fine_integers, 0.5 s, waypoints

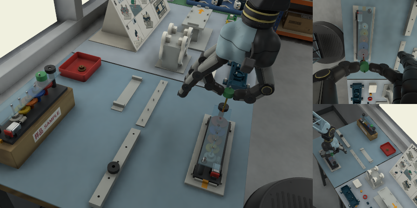R 534 91 132, 5 -1 -100, 100 -6 5, 18, tips 0 -23 157, 30 95 176, 0 19 159, -30 94 176. Camera 595 589 502, 15 -74 -66, -96 -26 8
53446,9137,13181,22626,21217,437,1835,0,-2301,15719,3034,9462,17628,0,1864,15949,-3034,9445,17623

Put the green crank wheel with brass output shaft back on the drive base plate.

53494,9105,11114,22624,21221,439,385,0,-1610,15431,3034,9450,17576,0,671,15419,-3034,9404,17641
